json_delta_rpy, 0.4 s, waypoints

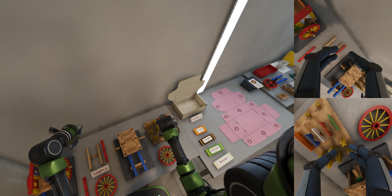R 480 -180 946, 0 1 -100, -97 23 0, 29, tips 0 -24 146, 12 23 147, -12 22 147. L 443 298 1121, 32 14 -94, 84 -50 22, 26, tips 0 22 145, 12 -20 146, -12 -21 146. Base. Head -10 51. Camera 107 -13 1793, 61 -11 -78, -17 -98 0

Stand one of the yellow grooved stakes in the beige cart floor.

{"right": {"position": {"x": 0.9, "y": 0.0, "z": -54.1}, "rotation": {"roll": -0.4, "pitch": 0.2, "yaw": 1.0}, "thumb": {"thumb_x": 0.0, "thumb_y": -0.3, "thumb_z": 0.1}, "index": {"index_x": 0.0, "index_y": -0.1, "index_z": 0.1}, "middle": {"middle_x": 0.0, "middle_y": -0.1, "middle_z": 0.0}}, "left": {"position": {"x": 0.0, "y": -0.2, "z": 0.0}, "thumb": {"thumb_x": 0.0, "thumb_y": 0.1, "thumb_z": 0.0}, "index": {"index_x": 0.0, "index_y": -0.1, "index_z": -0.1}, "middle": {"middle_x": 0.0, "middle_y": 0.6, "middle_z": -0.1}}, "base": {"forward": 0.0, "left": 0.1, "turn_left": 0.0}}
